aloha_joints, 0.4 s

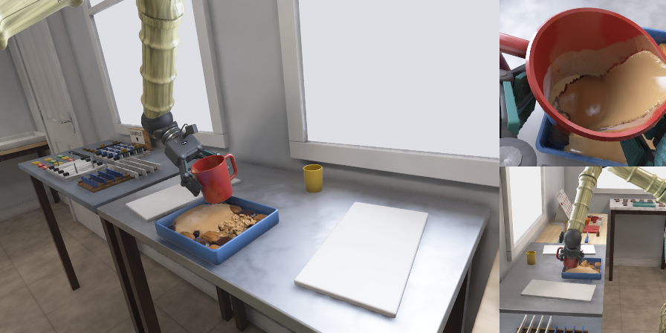R joints 120 1 40 105 -77 -83 -1, 673 -68 101, 11 -71 -70, -98 2 -18, 87. Torso joints 712. Base. Camera 193 -710 391, 67 68 -32, 68 -73 -12
[2.100, 0.022, 0.694, 1.830, -1.347, -1.457, -0.017, 0.77, 0.712, 0.000, 0.000, 0.000]

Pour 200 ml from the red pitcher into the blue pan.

[2.071, 0.049, 0.718, 1.794, -1.282, -1.497, -0.140, 0.69, 0.712, 0.000, 0.000, 0.000]
